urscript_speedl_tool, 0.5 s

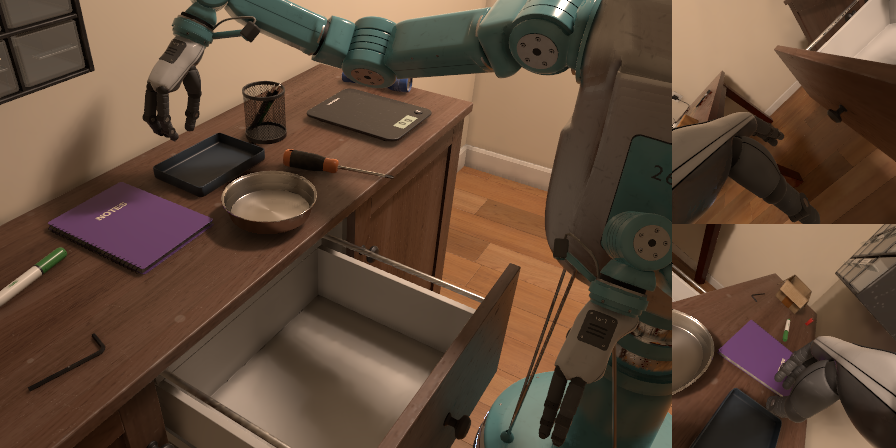R -248 446 906, 0 100 0, -63 0 -78, 21, tips 15 29 124, 22 65 125, 4 65 125. L 298 630 516, 3 100 4, 56 -5 83, 96, tips 15 12 123, 21 -106 124, 4 -106 125. Camera 787, 0 57 82, 100 -1 0

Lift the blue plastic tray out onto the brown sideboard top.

speedl(in_tool([0.031, -0.019, -0.047, 0.00, 0.00, 0.00]), a=5) # right
rq_move(197) # right
set_thumb([0.000, 0.000, 0.000]) # right
set_index([0.000, 0.000, 0.000]) # right
set_middle([0.000, 0.000, 0.000]) # right
speedl(in_tool([0.000, 0.000, 0.000, 0.00, 0.00, 0.00]), a=5) # left
rq_move(0) # left
set_thumb([0.000, 0.000, 0.000]) # left
set_index([0.000, 0.000, 0.000]) # left
set_middle([0.000, 0.000, 0.000]) # left
